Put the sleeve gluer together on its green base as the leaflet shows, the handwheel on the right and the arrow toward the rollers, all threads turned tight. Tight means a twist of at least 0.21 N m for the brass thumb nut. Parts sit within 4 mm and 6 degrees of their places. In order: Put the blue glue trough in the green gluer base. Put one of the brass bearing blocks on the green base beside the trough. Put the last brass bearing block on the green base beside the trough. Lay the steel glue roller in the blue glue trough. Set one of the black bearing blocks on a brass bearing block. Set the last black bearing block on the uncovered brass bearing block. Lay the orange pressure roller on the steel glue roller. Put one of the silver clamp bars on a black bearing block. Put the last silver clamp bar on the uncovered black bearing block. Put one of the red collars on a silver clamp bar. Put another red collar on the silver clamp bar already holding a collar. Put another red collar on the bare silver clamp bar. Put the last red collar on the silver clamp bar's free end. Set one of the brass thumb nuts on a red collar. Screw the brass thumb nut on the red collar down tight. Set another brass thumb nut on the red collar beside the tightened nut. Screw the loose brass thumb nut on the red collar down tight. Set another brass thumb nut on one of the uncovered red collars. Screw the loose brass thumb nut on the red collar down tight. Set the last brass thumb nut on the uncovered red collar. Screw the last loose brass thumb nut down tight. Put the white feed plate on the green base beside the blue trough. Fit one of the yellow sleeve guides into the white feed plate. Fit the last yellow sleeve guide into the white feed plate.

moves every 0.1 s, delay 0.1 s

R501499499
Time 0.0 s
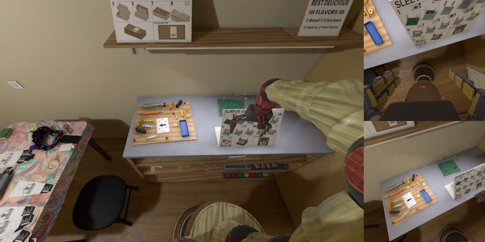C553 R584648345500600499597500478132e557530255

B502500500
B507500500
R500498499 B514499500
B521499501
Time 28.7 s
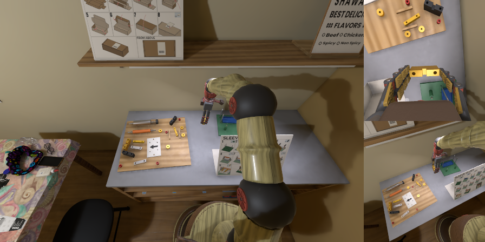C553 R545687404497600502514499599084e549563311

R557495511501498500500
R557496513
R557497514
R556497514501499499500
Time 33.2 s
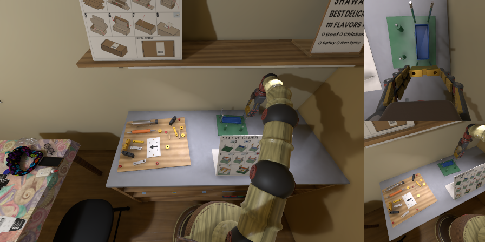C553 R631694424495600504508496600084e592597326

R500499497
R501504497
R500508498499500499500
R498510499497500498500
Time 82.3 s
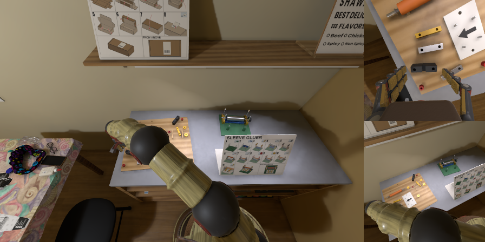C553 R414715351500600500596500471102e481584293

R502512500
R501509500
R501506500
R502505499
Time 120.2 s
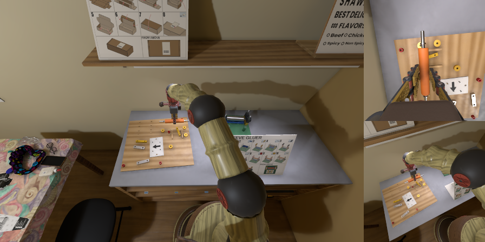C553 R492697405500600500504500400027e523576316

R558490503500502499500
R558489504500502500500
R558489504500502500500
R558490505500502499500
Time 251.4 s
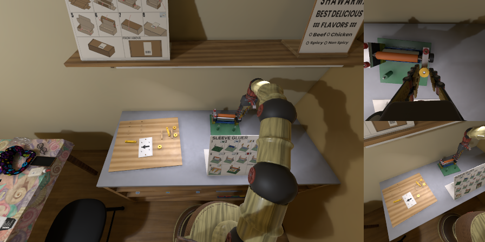C553 R616699417500600500600500495027e582588324

R497500496500559502500
R497500496500559502500
R497500497500559502500
R497500497500559501500
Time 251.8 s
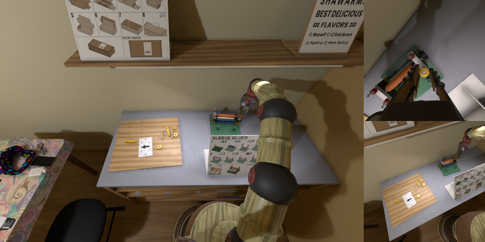C553 R616699417501600500564500423027e582588324

R497500497500559501500
R497500498500559502500
R497500498500559502500
R497499498500559501500
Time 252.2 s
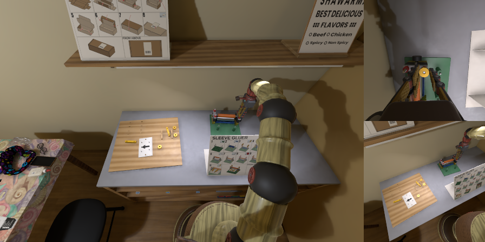C553 R616699417500600500487500401027e582588324

R497499498500559501500
R497499498500559501500
R498499498500559501500
R498499498500559501500
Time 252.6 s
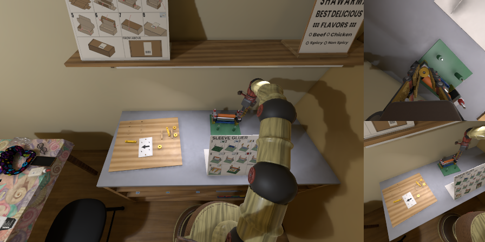C553 R616699417500600500418500442027e582588324

R498499498500555501500
R498499498500536500500
R498499498500515500500
hold
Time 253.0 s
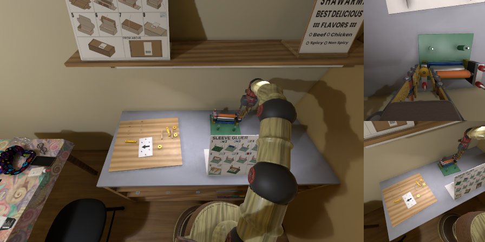C553 R615699417500600500400500509027e582588324

R499499498
R499499498500500501510
R499499498500500501509
hold
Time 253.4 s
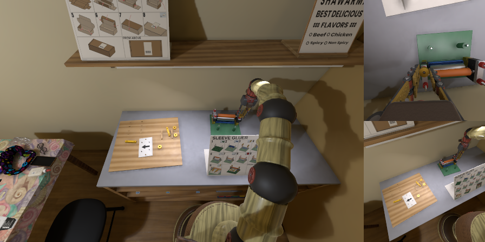C553 R615699417500600500401500512027e582588324

hold
hold
hold
R500498499500496500500
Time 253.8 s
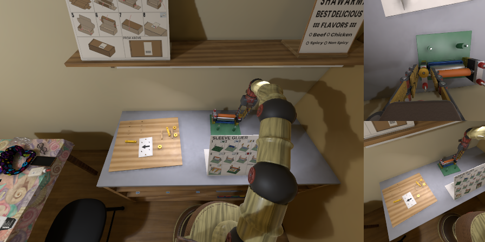C553 R615699417500600500401500512036e583588324

R500498499500477500500
R500498499500456499500
R500498499500444499500
R500498498500442500500
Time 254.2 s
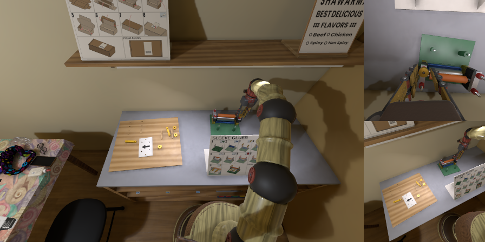C553 R615699417500600499402500481036e582588324

R500498498500442500500
R500498499500442500500
R499498499500441500500
R500499499500441500500
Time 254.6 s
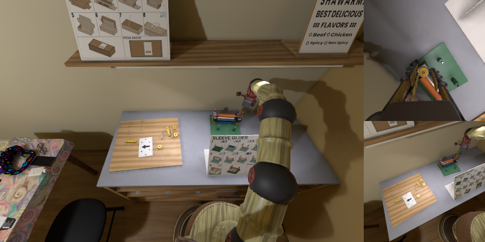C553 R615699417500600500446500416036e582588324

R500499498500442500500
R500498498500442500500
R500498498500442500500
R500498499500442499500
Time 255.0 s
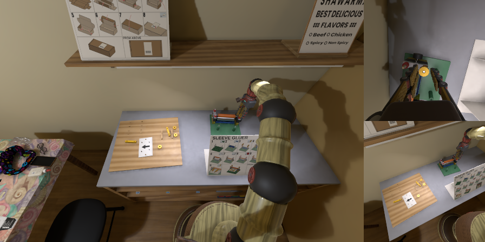C553 R615699417500600499526500403036e583588324

R500498499500442499500
R500498499500441500500
R500498498500441500500
R500499498500442500500
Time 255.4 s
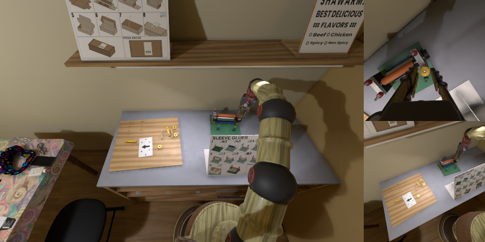C553 R615699417500600499588500453036e583588324

R500498499500442500500
R500498499500442500500
R500498499500441499500
R500498498500441499500
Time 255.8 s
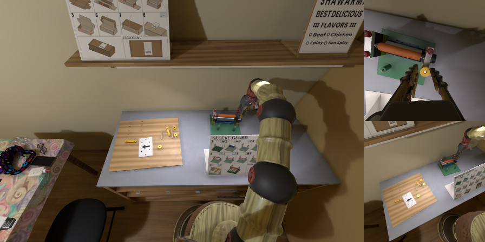C553 R615699417499600499595501533036e583588325

R499498498500442500500
R500498499500442500500
R500499499500442500500
R500498499500441500500
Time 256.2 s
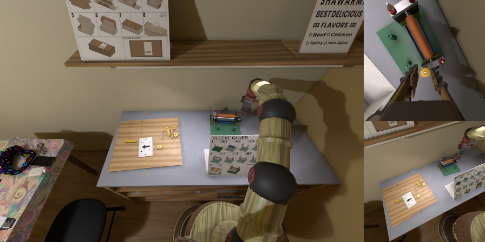C553 R615699417500600499540501592036e583588325

R500498498500441500500
R500498498501442500500
R500498498501442500500
R500498499500446500500
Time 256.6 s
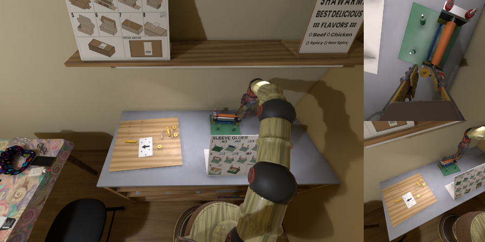C553 R615699417500600499460500592036e583588324

R500498499500464499500
hold
hold
R499498498500500500464
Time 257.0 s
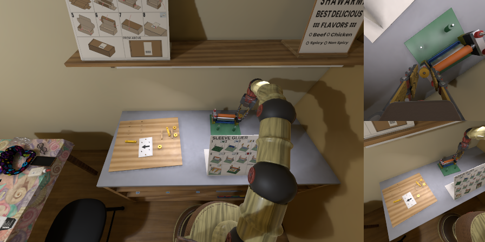C553 R615699417500600500420500559036e582588324

hold
R500499499
hold
hold
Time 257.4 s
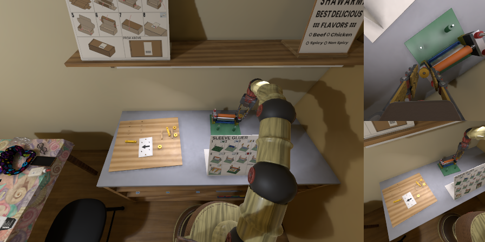C553 R615699417500600499419500559035e582588324

hold
hold
hold
R499497499500504500500
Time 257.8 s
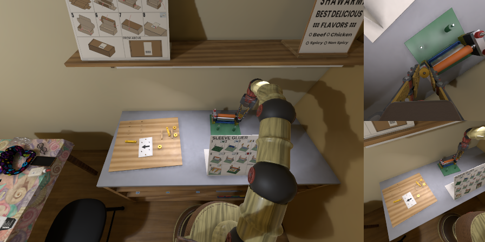C553 R615699417500600499420500559027e582588324

R499497499501523500500
R499497499501544501500
R499497499500556501500
R500497498500558501500
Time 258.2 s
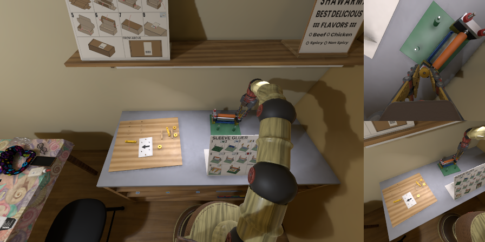C553 R615699417500600500450500586027e582588324

R500498498501558501500
R500498498501558501500
R500498497500559501500
R500498497500559501500
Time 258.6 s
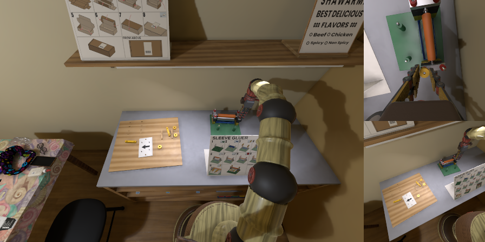C553 R615699417500600500528500596027e582588324

R500498497500559501500
R500498496500558500500
R499498496500558500500
R499498496500559501500
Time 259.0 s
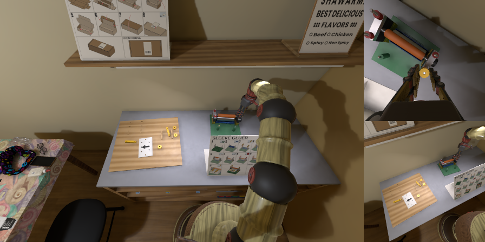C553 R615699417500600500590500544027e582588324

R499498495500559501500
R499498495500559501500
R498498495499558501500
R498498495499558501500
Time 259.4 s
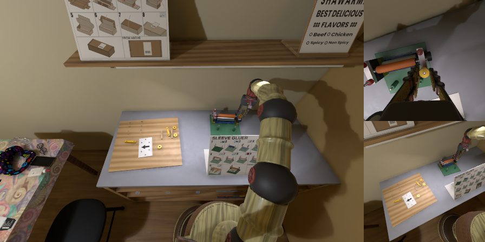C553 R616699417500600501593500464027e582588323

R497498496499559501500
R497498496500559502500
R497498496500558502500
R497498496500558502500
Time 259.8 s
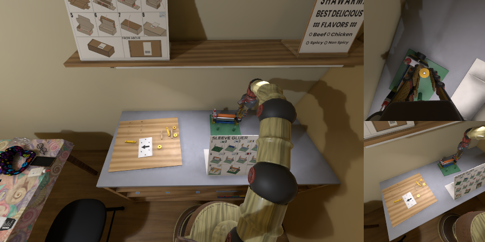C553 R616699417501600500537500407027e582588323

R497498497500559502500
R497498497500559501500
R497498497500558501500
R497498498500558501500
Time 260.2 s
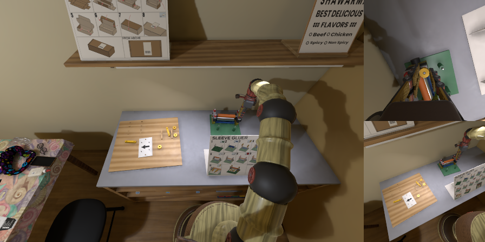C553 R616700417501600500457500410027e582588324

R497498498501559501500
R497498498501559501500
R497498499501558501500
R497498499500554501500
